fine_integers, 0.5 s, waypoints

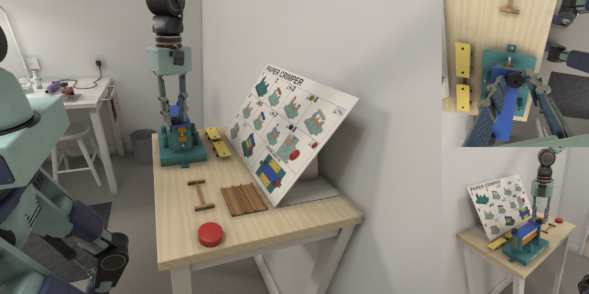R 375 139 154, 0 -1 -100, -91 -41 0, 36. Base. Camera 329 -490 399, 25 84 -49, 96 -27 2
37472,13851,15416,26375,-16976,72,3647,0,0,0

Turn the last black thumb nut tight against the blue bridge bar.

37471,13851,15416,26897,-16134,72,2149,-5,-4,0
